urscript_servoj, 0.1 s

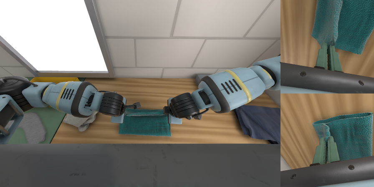R joints 123 33 -127 134 -122 67 23, 381 -155 903, 32 -3 -95, -94 8 -32, 5. L joints 97 32 -99 129 54 -86 5, 385 92 901, 31 -3 -95, -95 8 -32, 4. Torso joints 463. Base. Head 0 52. Camera 152 0 1374, 62 0 -79, 0 -100 0
servoj([2.1504, 0.5819, -2.2152, 2.3324, -2.1216, 1.1756, 0.4036]) # right
rq_move(243) # right
servoj([1.6994, 0.5624, -1.7226, 2.2432, 0.9470, -1.4973, 0.0792]) # left
rq_move(245) # left
set_torso([0.463])
set_base([0.000, 0.000, 0.0000])
set_head([-0.0001, 0.9068])

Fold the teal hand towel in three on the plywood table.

servoj([2.0938, 0.5642, -2.2351, 2.3864, -2.2455, 1.2309, 0.5123]) # right
rq_move(239) # right
servoj([1.6565, 0.5609, -1.7674, 2.3092, 0.8374, -1.5281, 0.1557]) # left
rq_move(241) # left
set_base([0.000, 0.000, -0.0001])
